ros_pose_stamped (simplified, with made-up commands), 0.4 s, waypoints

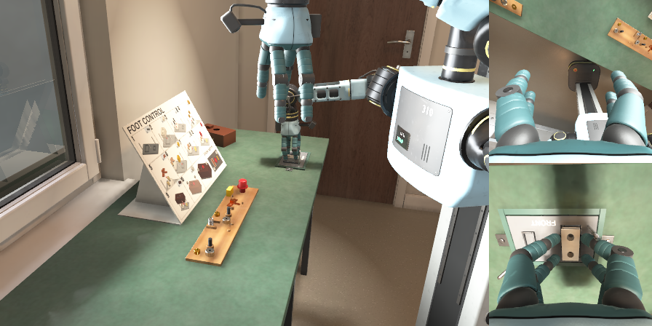R 212 -610 36, -11 1 -99, 40 91 -3, 28, tips 19 -22 130, 19 22 130, -19 25 131, -19 -25 131. L 468 187 453, 0 0 -100, 0 -100 0, 112, tips 19 66 131, 19 -66 131, -19 -66 131, -19 66 131. Base. Camera 629 797 617, -16 -91 -39, -99 16 2
right_pose: {position: {x: 0.2117, y: -0.6102, z: 0.0362}, orientation: {x: -0.207, y: -0.977, z: 0.006, w: 0.054}}
right_gripper: {position: 0.0280}
right_thumb: {thumb_x: 0.0186, thumb_y: -0.0219, thumb_z: 0.1305}
right_index: {index_x: 0.0186, index_y: 0.0223, index_z: 0.1303}
right_middle: {middle_x: -0.0186, middle_y: 0.0250, middle_z: 0.1312}
right_ring: {ring_x: -0.0186, ring_y: -0.0251, ring_z: 0.1313}
left_pose: {position: {x: 0.4682, y: 0.1869, z: 0.4526}, orientation: {x: -1.000, y: 0.000, z: 0.001, w: 0.001}}
left_gripper: {position: 0.1117}
left_thumb: {thumb_x: 0.0186, thumb_y: 0.0661, thumb_z: 0.1310}
left_index: {index_x: 0.0186, index_y: -0.0661, index_z: 0.1310}
left_middle: {middle_x: -0.0186, middle_y: -0.0661, middle_z: 0.1310}
left_ring: {ring_x: -0.0186, ring_y: 0.0661, ring_z: 0.1310}
base: {forward: 0.0000, left: 0.0000, turn_left: 0.000}

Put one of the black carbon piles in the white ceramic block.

right_pose: {position: {x: 0.2221, y: -0.5985, z: 0.0519}, orientation: {x: -0.196, y: -0.979, z: 0.007, w: 0.050}}
right_gripper: {position: 0.0321}
right_thumb: {thumb_x: 0.0186, thumb_y: -0.0239, thumb_z: 0.1312}
right_index: {index_x: 0.0186, index_y: 0.0242, index_z: 0.1308}
right_middle: {middle_x: -0.0186, middle_y: 0.0256, middle_z: 0.1311}
right_ring: {ring_x: -0.0186, ring_y: -0.0243, ring_z: 0.1313}
left_pose: {position: {x: 0.4682, y: 0.1868, z: 0.4526}, orientation: {x: -1.000, y: 0.000, z: 0.000, w: 0.000}}
base: {forward: -0.0002, left: 0.0001, turn_left: 0.000}
